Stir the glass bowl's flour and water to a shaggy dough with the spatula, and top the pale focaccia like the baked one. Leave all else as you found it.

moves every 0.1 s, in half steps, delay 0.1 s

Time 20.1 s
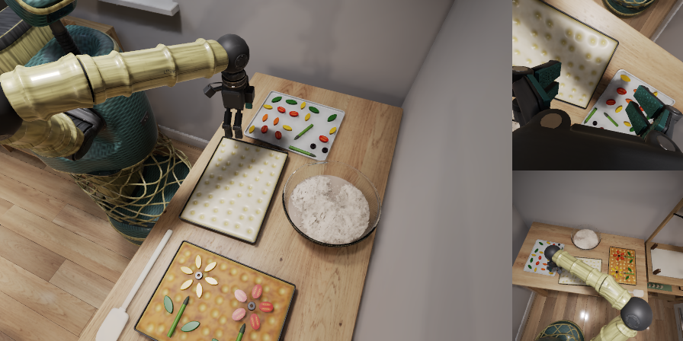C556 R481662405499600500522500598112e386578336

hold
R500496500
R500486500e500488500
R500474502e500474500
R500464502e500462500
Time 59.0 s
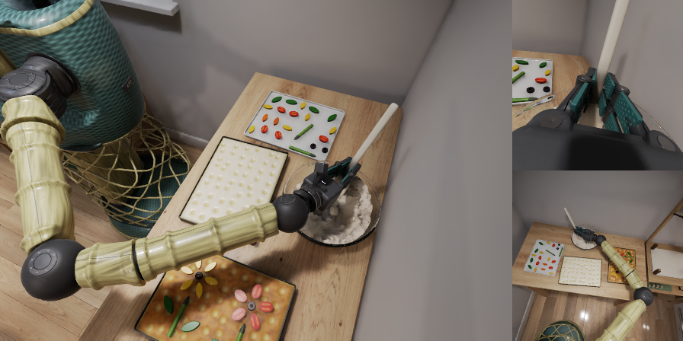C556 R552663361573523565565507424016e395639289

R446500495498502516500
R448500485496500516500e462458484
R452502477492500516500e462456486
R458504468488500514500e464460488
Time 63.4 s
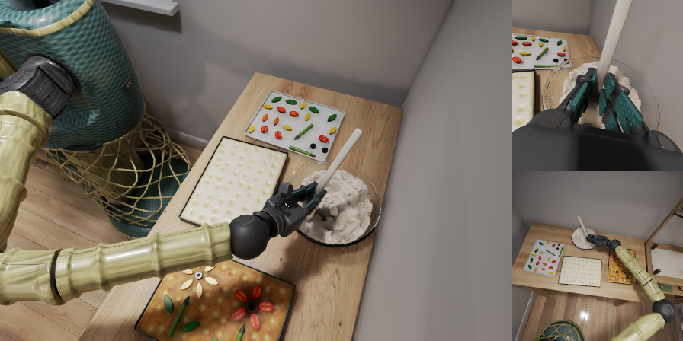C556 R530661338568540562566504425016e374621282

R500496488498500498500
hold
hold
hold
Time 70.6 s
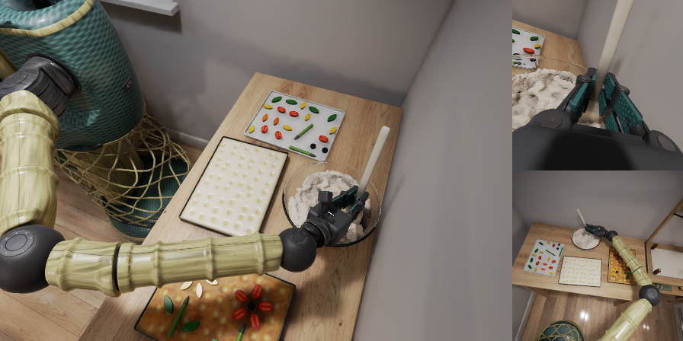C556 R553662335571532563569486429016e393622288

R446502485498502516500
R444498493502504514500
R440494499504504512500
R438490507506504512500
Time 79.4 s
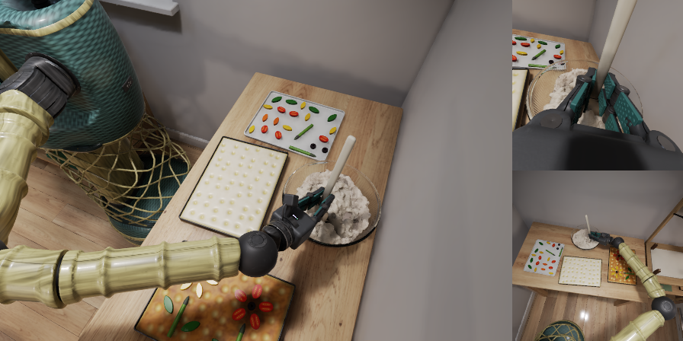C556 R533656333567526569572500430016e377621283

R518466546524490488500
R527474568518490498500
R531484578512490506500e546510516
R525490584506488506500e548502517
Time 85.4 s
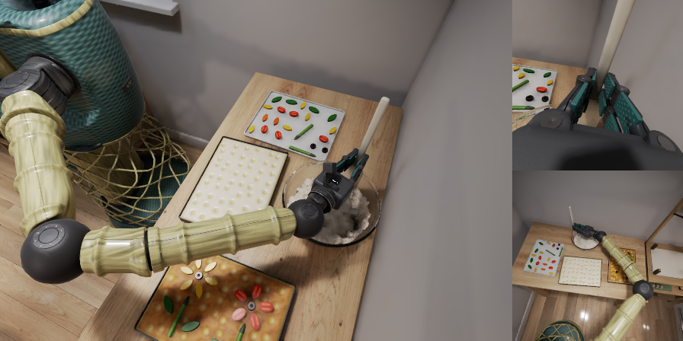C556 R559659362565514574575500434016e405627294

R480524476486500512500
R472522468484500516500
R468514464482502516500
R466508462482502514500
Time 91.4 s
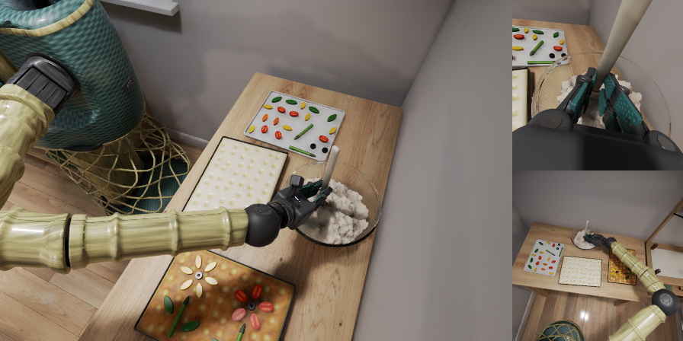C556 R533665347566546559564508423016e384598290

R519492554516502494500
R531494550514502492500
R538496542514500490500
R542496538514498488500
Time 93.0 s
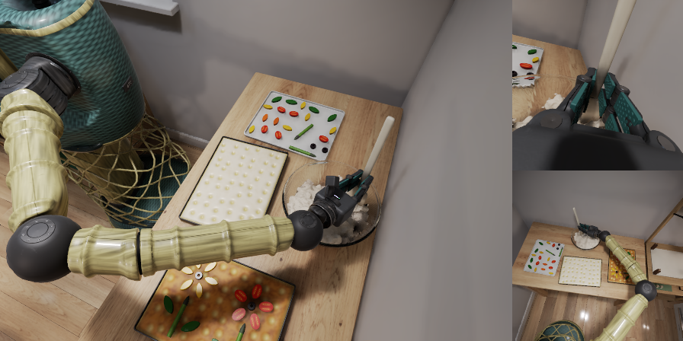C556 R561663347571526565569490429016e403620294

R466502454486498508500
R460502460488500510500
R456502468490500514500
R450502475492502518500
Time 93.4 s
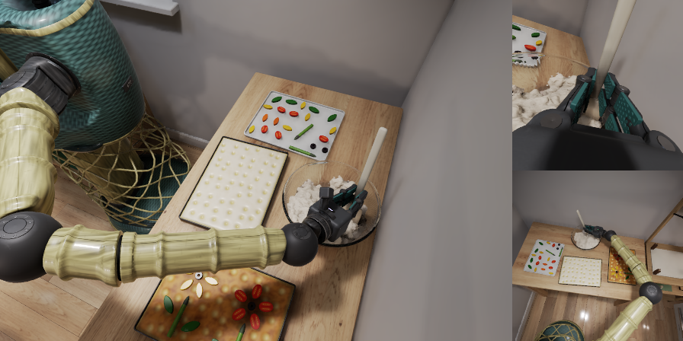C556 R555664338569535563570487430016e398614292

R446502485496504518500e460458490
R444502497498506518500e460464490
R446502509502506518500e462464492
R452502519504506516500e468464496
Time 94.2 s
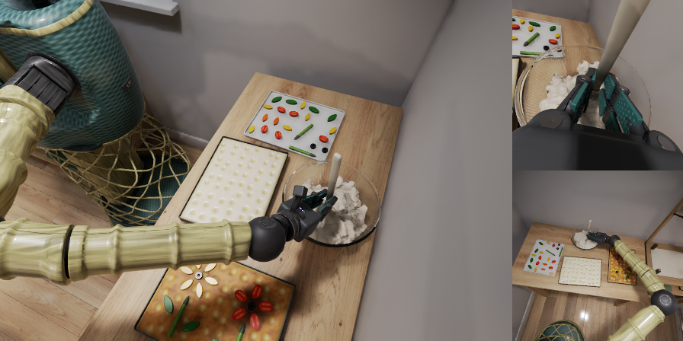C556 R537665337565548559567500426016e385601289

hold
hold
hold
hold
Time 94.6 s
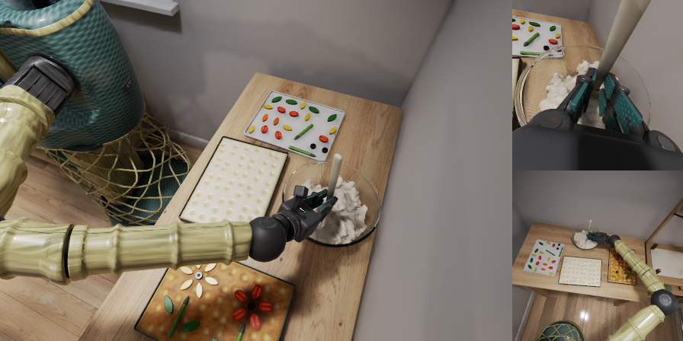C556 R537665337565548559567500426016e385601289

hold
hold
hold
hold
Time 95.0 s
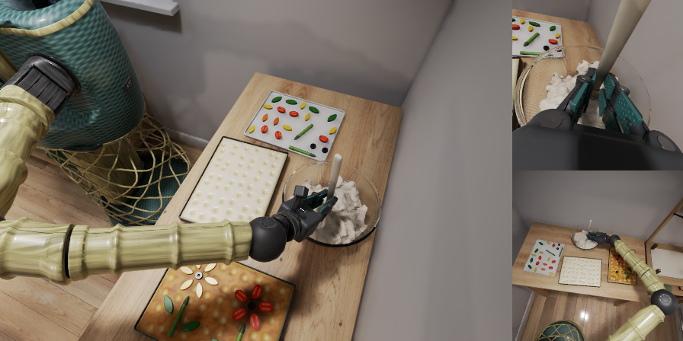C556 R537665337565548559567500426016e385601289

hold
hold
hold
hold
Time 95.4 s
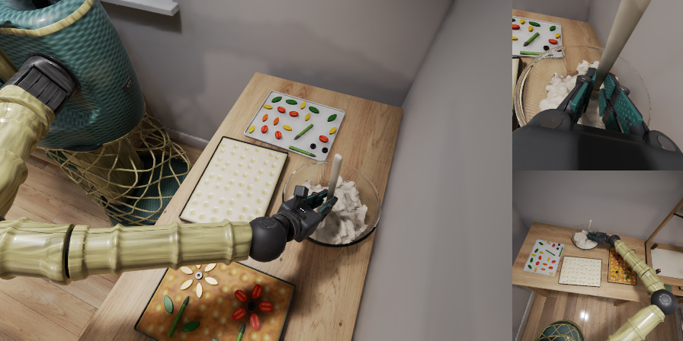C556 R537665337565548559567500426016e385601289

hold
hold
hold
hold
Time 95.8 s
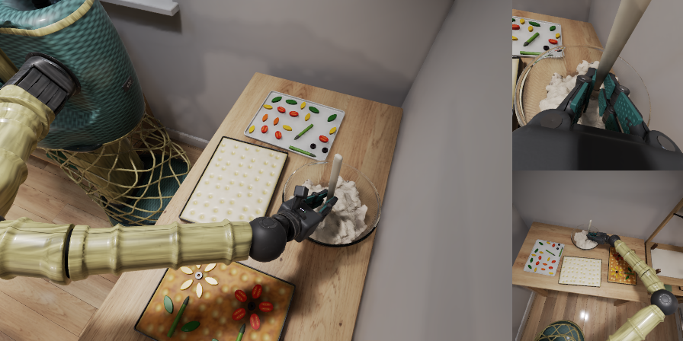C556 R537665337565548559567500426016e385601289

hold
hold
hold
hold
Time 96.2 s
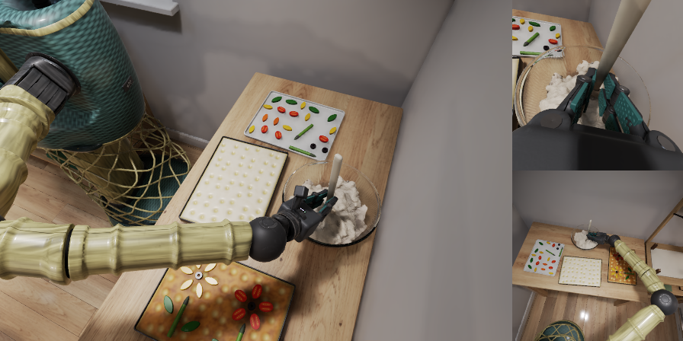C556 R537665337565548559567500426016e385601289

hold
hold
hold
hold
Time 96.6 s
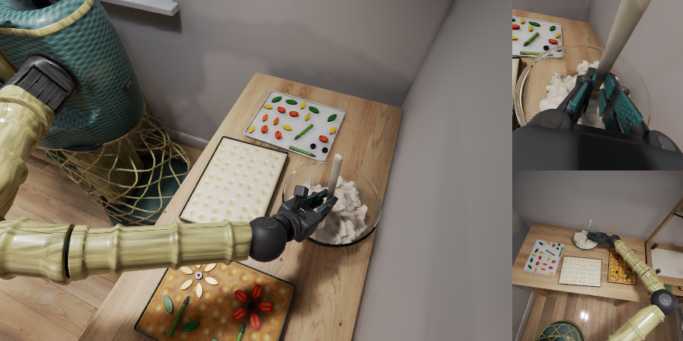C556 R537665337565548559567500426016e385601289

hold
hold
hold
hold
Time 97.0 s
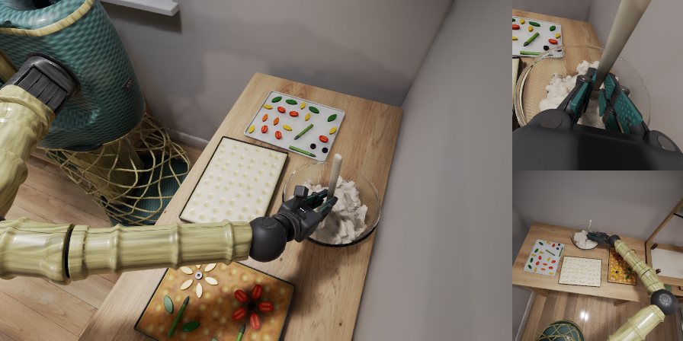C556 R537665337565548559567500426016e385601289

hold
hold
hold
hold
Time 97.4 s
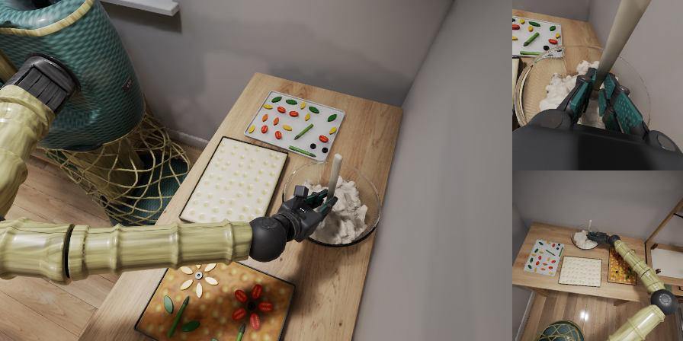C556 R537665337565548559567500426016e385601289

hold
hold
hold
hold
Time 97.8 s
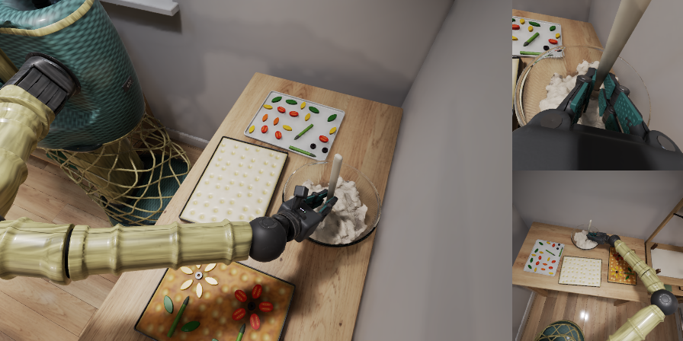C556 R537665337565548559567500426016e385601289

hold
hold
hold
hold
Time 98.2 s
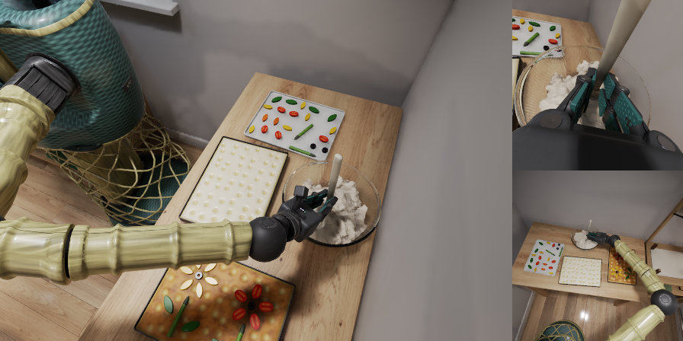C556 R537665337565548559567500426016e385601289

hold
hold
hold
R488474496514500486500
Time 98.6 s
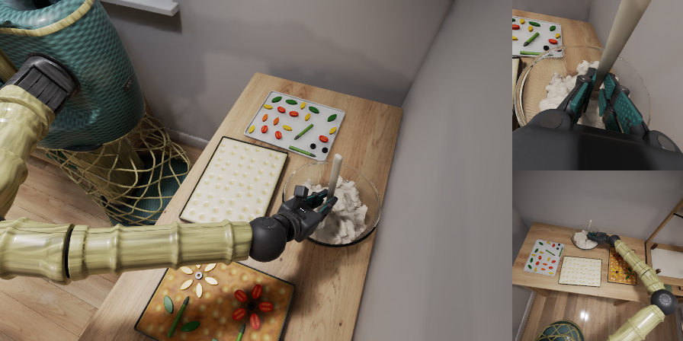C556 R537665337565548559567500426016e385601289

R482450492526500474500
R490448494528500470500
R508460510524500474500
R526472528518500480500
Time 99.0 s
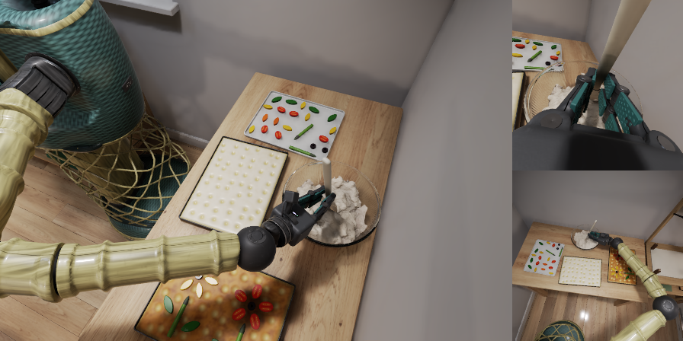C556 R535656335571527565567500426016e378616283

R536478540512500486500
R542486546508500490500
R542492546506500494500
R540498538504500496500
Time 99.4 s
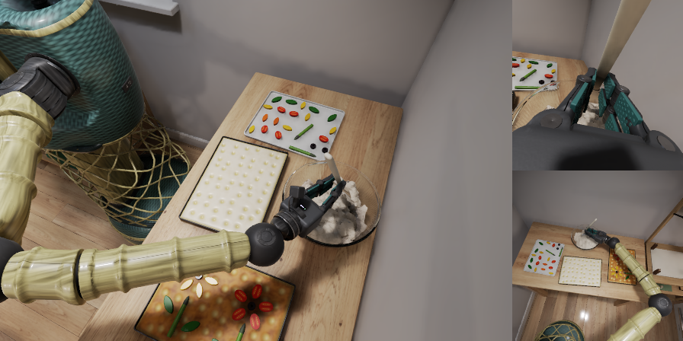C556 R543653344573515567568500426016e386622286

R536498530504500496500
R530500526
R526498526502502498500
R524496528
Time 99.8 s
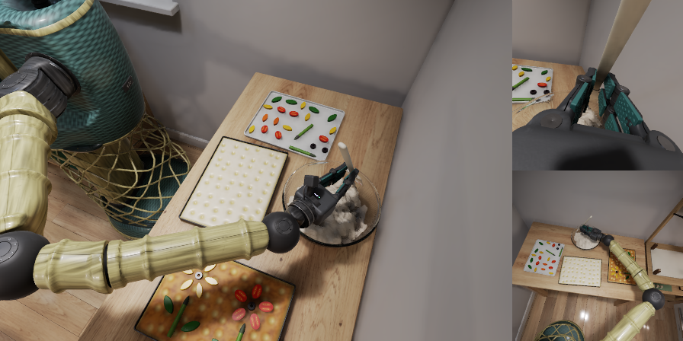C556 R551653350573511567568501426016e393624288

R524498526
R526500524
R526500526e526516512
R526500526e524514512
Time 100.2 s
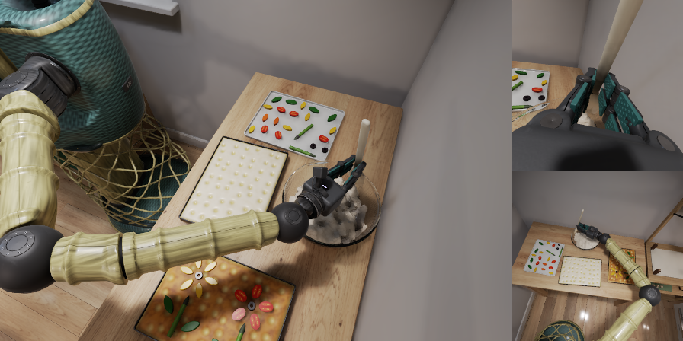C556 R556652355573511567567501426017e399625291

R524502524e528508514
R524498524e528508514
R524500524e526508514
R516500516e514508508
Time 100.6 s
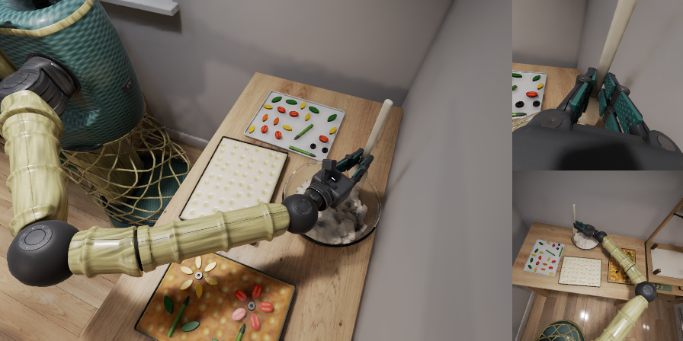C556 R561653360574512567567501426017e404625294

Re506512502
R500498502
hold
hold
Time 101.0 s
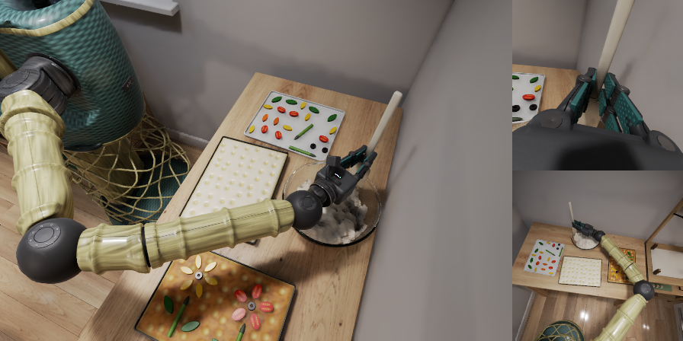C556 R563653361574511567567501426016e405626295

hold
hold
hold
hold
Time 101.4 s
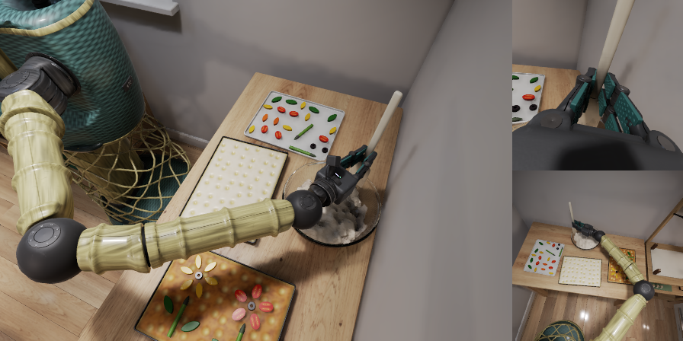C556 R563653361574511567567501426016e405626295

hold
hold
hold
hold
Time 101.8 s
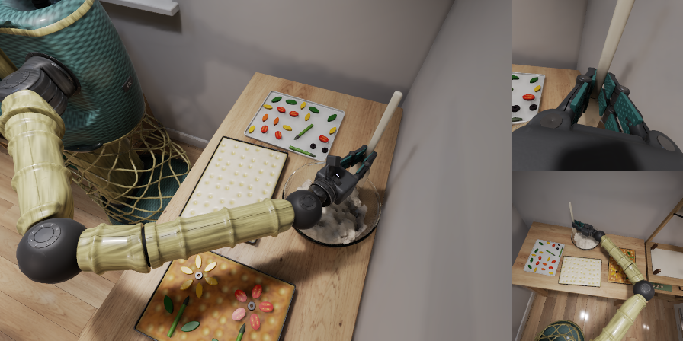C556 R563653361574511567567501426016e405626295

hold
hold
R464500516504492502500
R428502529508484508500
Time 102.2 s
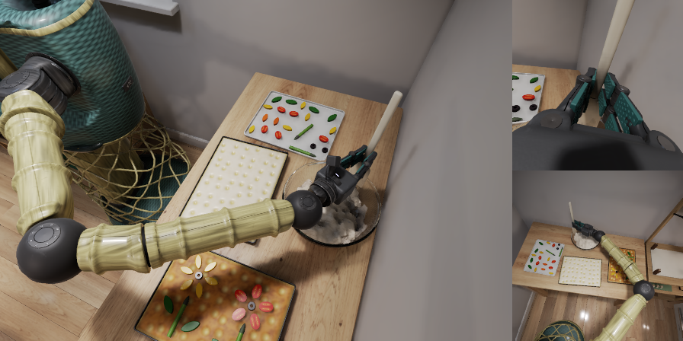C556 R563653361574511567567501426016e405626295

R422510521506488510500
R434524511502494512500
R452528503498496514500
R462524492496498514500
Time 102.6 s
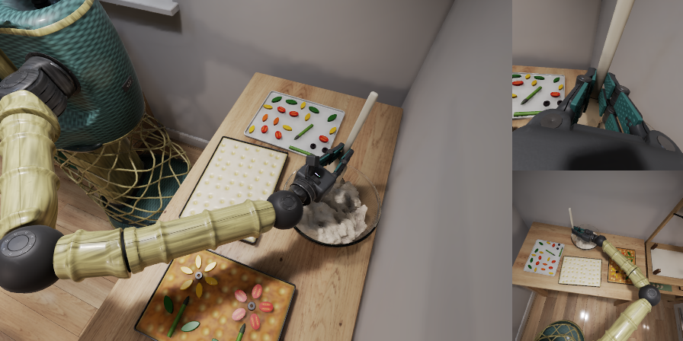C556 R547656365568514572572509431017e394623289

R466518488494502514500
R468516486492504514500
R482518480488504516500
R500522474486504518500
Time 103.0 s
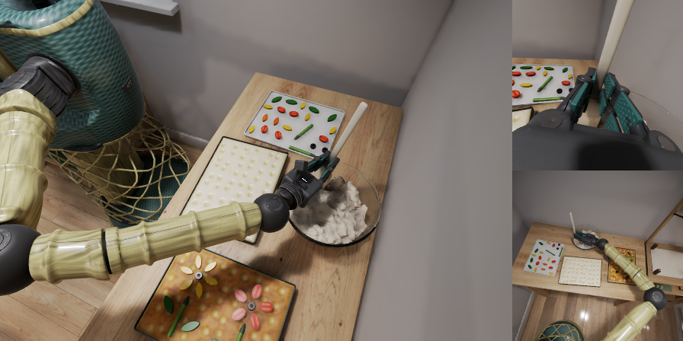C556 R540661362567524570570513429016e390614288

R524522466484506514500
R540518460482504506500
R542512460482500498500
R538508464480498490500
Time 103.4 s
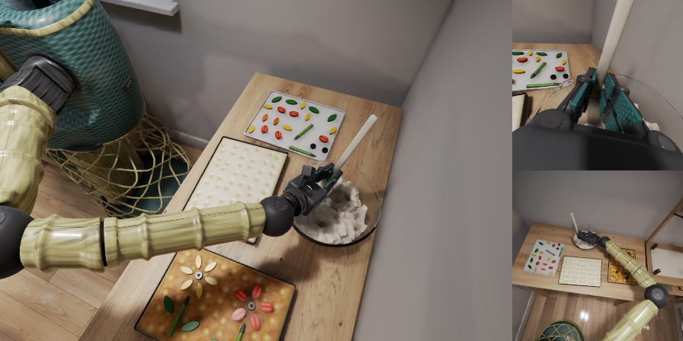C556 R545665354566537565567510426016e396606293

R534502464482496484500
R532498462482494482500
R528490458486496480500
R526482454494496480500
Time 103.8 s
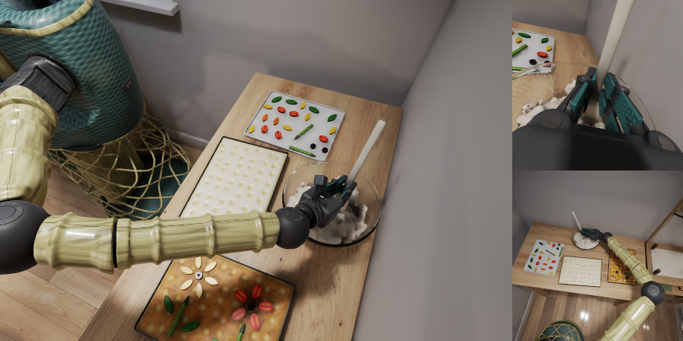C556 R553666345568539563570493429016e399610294

R515466442504498480500
R505456436514500478500e476558478
R481446434520500476500e458562470
R459446436522500478500e440556467
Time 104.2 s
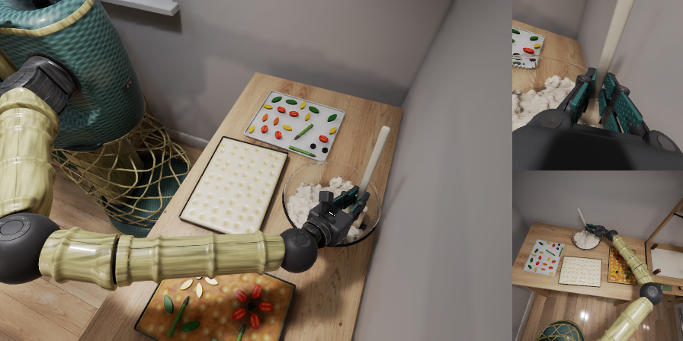C556 R555658332572524565569485429016e394620289

R439460447518500488500e428534467
R432482465508502498500e432504473
R446506495496500512500e452480485
R470526516488500524500e482460498
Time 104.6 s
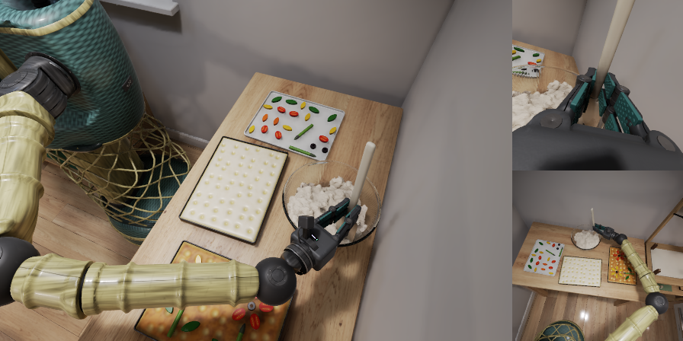C556 R543652322574514566567488427016e381623284

R494538534482500528500e514440512
R506546542478500530500e530432522
R499540548482502530500
R483534550488506528500
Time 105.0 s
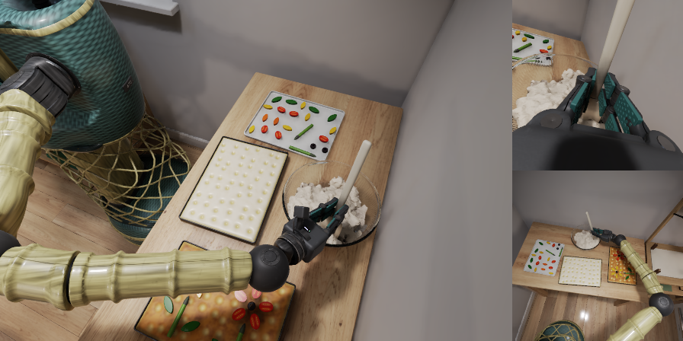C556 R541661329569537563569493428016e385610287

R466522546496506522500
R458508542504506516500
R456494542512506508500
R460484542516506502500
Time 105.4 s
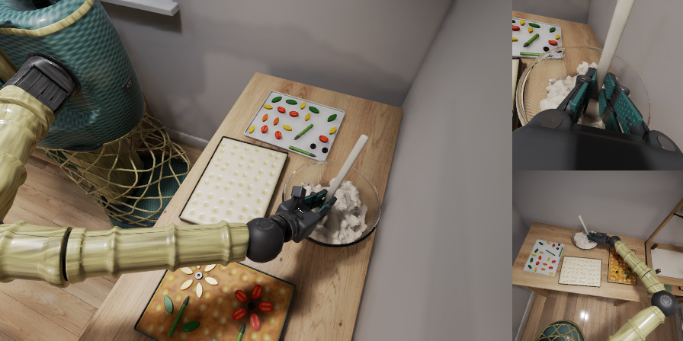C556 R534665339566546559566502425017e381602288

R475486548518504498500
R495492548514502498500
R520510520500500506500
R538522488484498510500
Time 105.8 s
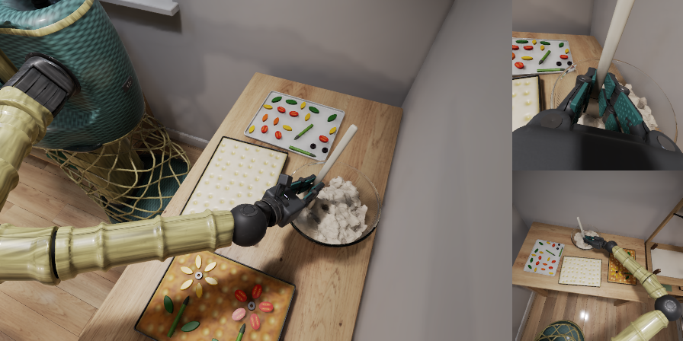C556 R530663348568541561564510423016e381602287

R548520471480494506500e554476527
R548514469484494498500
R544506466486492490500
R538498468488492484500
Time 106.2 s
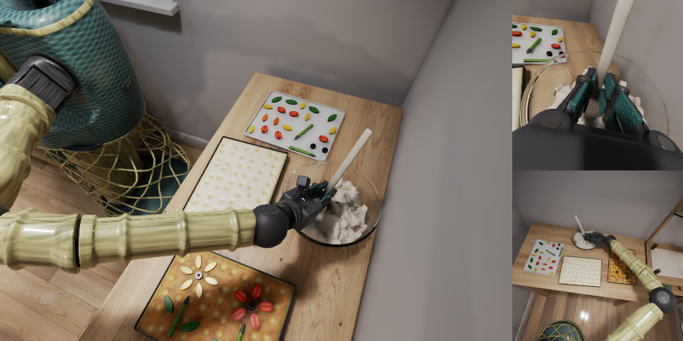C556 R540667342564550559567502426017e391600292

R522496482494496488500
R508498494
hold
hold
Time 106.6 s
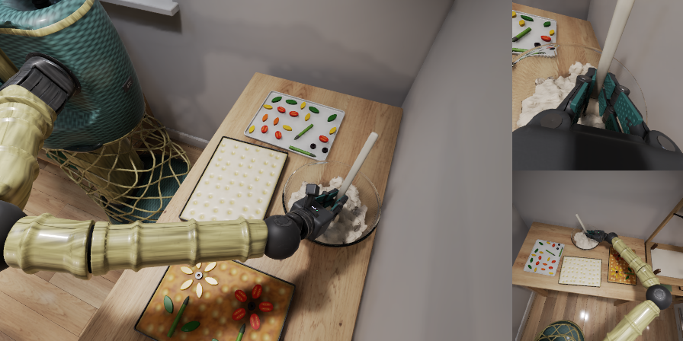C556 R544667338565548559569495428017e392603292

hold
hold
hold
hold
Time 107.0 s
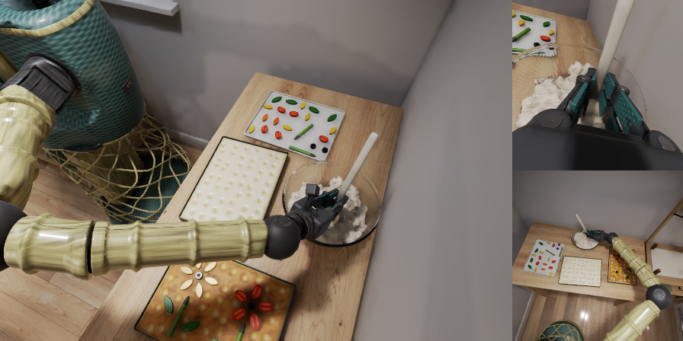C556 R544667338565548559569495428017e392603292

R502496500500498498500
R514486482502496488500
R526476468506496478500
R536482478506496478500
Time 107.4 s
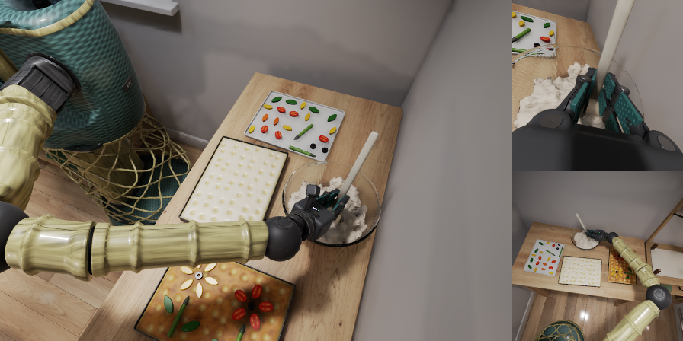C556 R546665335566544560570492429017e392608291

R538494502504496484500
R518510536498500498500
R493522556494504512500
R475516556500506518500
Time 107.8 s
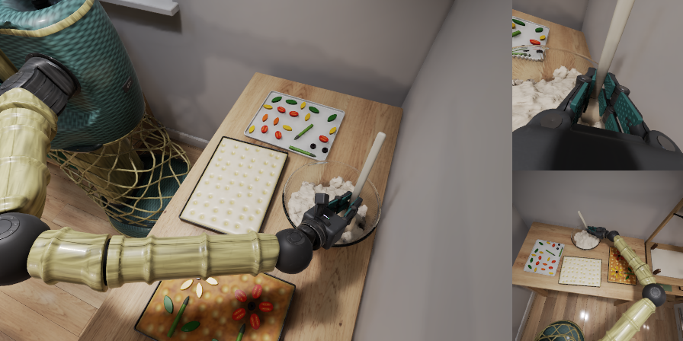C556 R551665337568540561570488430016e396609292

R466510544510508520500e486472500
R464504534516510518500
R464500534518510516500
R460492538516508512500
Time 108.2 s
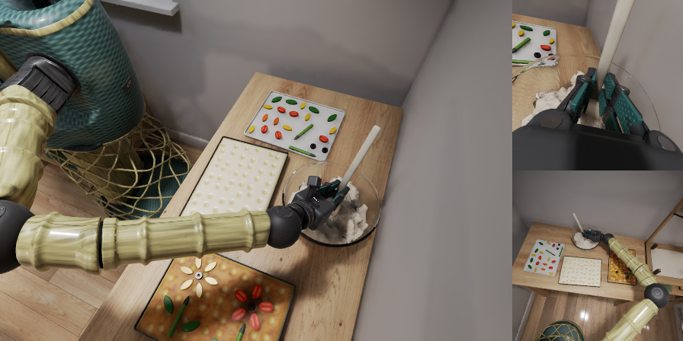C556 R544667346567545560566503425017e392603292

R456486540514506506500
R462480542516504496500
R478474540520502488500
R504478538518500484500
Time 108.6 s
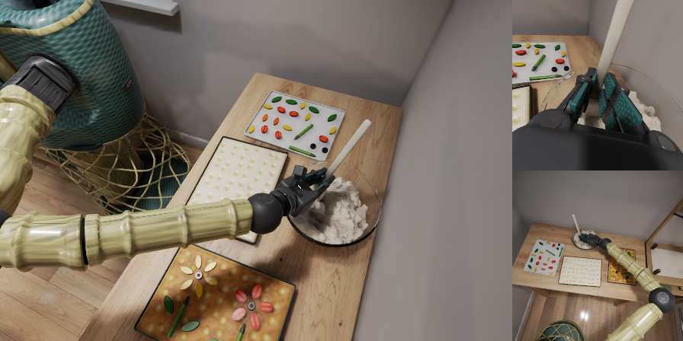C556 R536664356569538562562513423016e385607288

R530484536514498484500
R546490532510498484500
R552492523508498484500
R550484513506500482500
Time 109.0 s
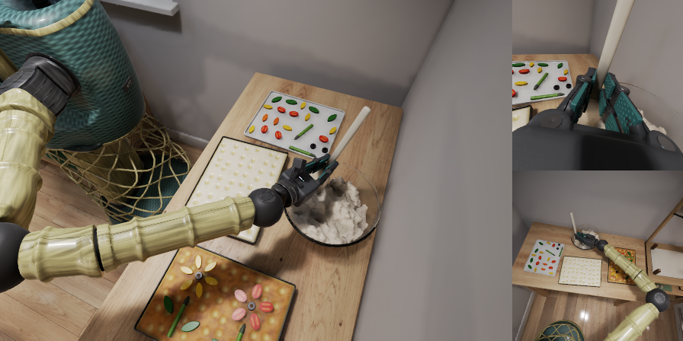C556 R542661362571526565564513425016e390616288

R542474502506500480500
R516466476508500484500
R487462448508500488500e470532484
R467470432e452514479
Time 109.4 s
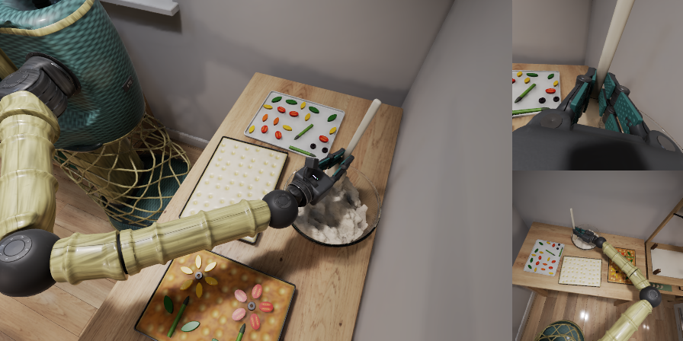C556 R550656361573514567566509425016e394627289

R457484430500500498500e446500479
R453492436496498498500e440494479
R449498439492498498500e442494481
R447498439492500498500
